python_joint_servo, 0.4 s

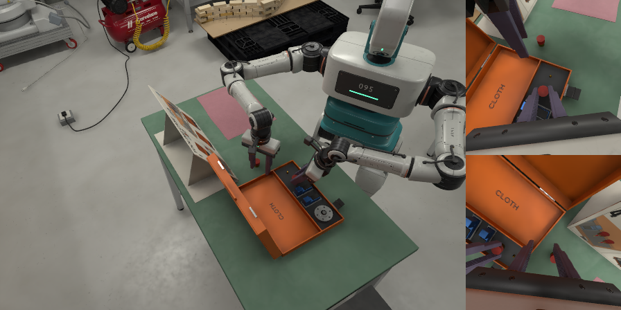R joints 83 51 -79 106 -93 97 53, 449 -236 67, 0 0 -100, 3 -100 0, 52. L joints 87 17 -95 100 89 -57 -5, 408 -104 42, 2 -46 -89, -100 -3 0, 25. Torso joints 290. Base. Camera 1128 134 1087, -51 -37 -77, -53 84 -5
right.servo_j([1.442, 0.883, -1.373, 1.845, -1.622, 1.685, 0.925])
right.gripper.move(0.052)
left.servo_j([1.526, 0.288, -1.658, 1.747, 1.549, -0.999, -0.085])
left.gripper.move(0.025)
torso.move(0.290)
base.move(0.000, 0.000, 0.000)

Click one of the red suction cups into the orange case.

right.servo_j([1.442, 0.883, -1.372, 1.842, -1.620, 1.686, 0.922])
left.servo_j([1.524, 0.281, -1.662, 1.740, 1.548, -1.006, -0.083])
left.gripper.move(0.000)
torso.move(0.289)
